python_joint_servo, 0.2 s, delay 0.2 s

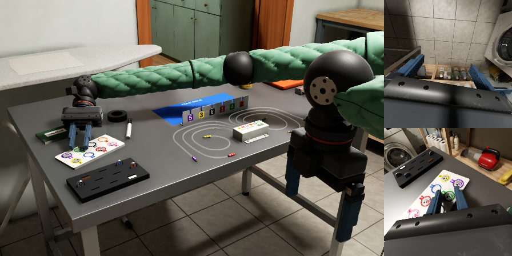R joints 73 45 -67 38 134 -78 93, 1022 -554 23, 31 81 -50, 93 -36 0, 30. L joints 94 38 -83 106 -85 98 -111, 745 96 168, 0 0 -100, 0 100 0, 110. Torso joints 523. Camera 1123 461 546, -37 -82 -44, -91 41 0
right.servo_j([1.280, 0.793, -1.170, 0.666, 2.344, -1.366, 1.629])
right.gripper.move(0.030)
left.servo_j([1.639, 0.658, -1.446, 1.847, -1.481, 1.713, -1.943])
left.gripper.move(0.110)
torso.move(0.523)

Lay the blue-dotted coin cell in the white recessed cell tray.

right.servo_j([1.384, 0.804, -1.300, 0.736, 2.226, -1.417, 1.594])
